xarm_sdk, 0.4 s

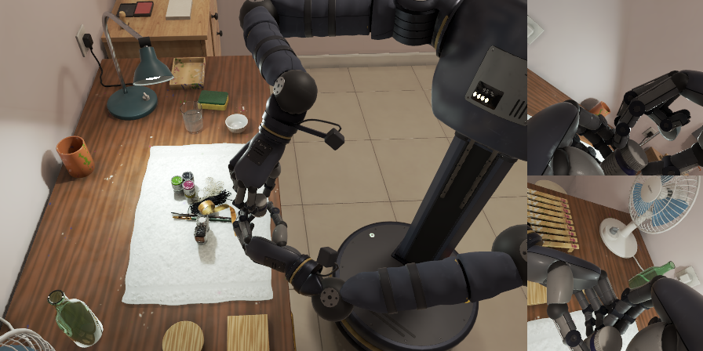R 523 -252 1033, -4 -7 -100, 100 1 -4, 28, tips 15 25 125, 24 67 125, 6 67 125, -10 41 66, -22 39 60. L 524 -250 1005, -65 -76 -1, -76 65 -3, 27, tips 15 -26 125, 21 -67 126, 4 -68 125, -12 -60 122, -27 -63 109. Camera 868 73 1653, -48 -44 -76, -67 74 0
right.set_servo_cartesian([523.1, -252.3, 1032.8, -177.8, 3.7, 90.6])
right.set_gripper_position(246)
right.move_thumb(15.2, 24.5, 124.5)
right.move_index(23.7, 67.2, 125.3)
right.move_middle(6.4, 67.4, 125.3)
right.move_ring(-9.7, 40.6, 65.6)
right.move_little(-21.7, 39.5, 59.5)
left.set_servo_cartesian([524.2, -250.1, 1005.3, -105.3, -88.0, 154.9])
left.set_gripper_position(236)
left.move_thumb(14.8, -25.8, 124.6)
left.move_index(20.7, -67.4, 125.8)
left.move_middle(3.7, -67.7, 125.5)
left.move_ring(-12.4, -60.3, 121.9)
left.move_little(-27.2, -62.6, 108.9)

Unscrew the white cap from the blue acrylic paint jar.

right.set_servo_cartesian([522.9, -252.2, 1032.6, -177.7, 3.7, 90.6])
right.set_gripper_position(90)
right.move_thumb(15.1, 29.1, 123.8)
right.move_index(23.8, 63.2, 125.5)
right.move_middle(6.4, 63.7, 125.0)
right.move_ring(-9.7, 40.6, 65.2)
right.move_little(-21.3, 39.4, 58.9)
left.set_servo_cartesian([524.2, -250.1, 1005.5, -105.2, -87.9, 154.8])
left.set_gripper_position(102)
left.move_thumb(15.9, -41.5, 120.6)
left.move_index(20.5, -55.9, 122.9)
left.move_middle(4.1, -62.4, 124.0)
left.move_ring(-12.4, -61.0, 121.9)
left.move_little(-27.2, -62.5, 108.9)
